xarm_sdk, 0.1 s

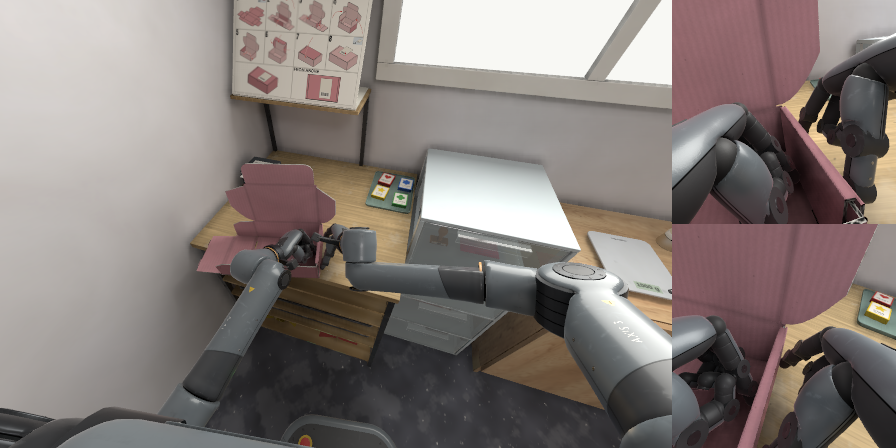R 573 99 781, -1 42 -91, 100 -3 -3, 64, tips 15 -10 121, 28 97 126, 6 44 75, -13 40 67. L 568 139 774, 28 -52 -81, -96 -10 -26, 0, tips 24 -44 81, 23 -44 123, 6 -44 75, -13 -40 67. Base. Camera 129 11 1376, 68 9 -73, 13 -99 0
right.set_servo_cartesian([572.5, 99.5, 780.8, -178.4, -25.0, 87.7])
right.set_gripper_position(566)
right.move_thumb(15.1, -9.7, 121.5)
right.move_index(28.2, 97.3, 125.8)
right.move_middle(5.6, 44.1, 74.7)
right.move_ring(-13.1, 40.3, 66.9)
left.set_servo_cartesian([567.9, 139.2, 774.1, -162.0, -32.1, -93.7])
left.set_gripper_position(0)
left.move_thumb(23.7, -43.6, 80.6)
left.move_index(23.2, -44.3, 122.7)
left.move_middle(5.6, -43.6, 75.1)
left.move_ring(-13.1, -39.9, 66.9)
base.move(0.0, 0.0, 0.0)

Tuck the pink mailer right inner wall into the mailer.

right.set_servo_cartesian([567.3, 112.7, 785.4, -178.5, -26.2, 88.8])
right.set_gripper_position(534)
right.move_thumb(25.0, -8.9, 121.9)
right.move_index(28.2, 92.4, 126.8)
right.move_middle(5.6, 44.2, 74.7)
right.move_ring(-12.9, 40.0, 67.3)
left.set_servo_cartesian([567.3, 126.9, 762.8, -162.1, -32.9, -94.2])
left.move_thumb(23.7, -43.9, 80.3)
left.move_index(24.3, -54.0, 125.8)
left.move_middle(5.6, -43.6, 75.0)
left.move_ring(-13.0, -39.9, 66.8)
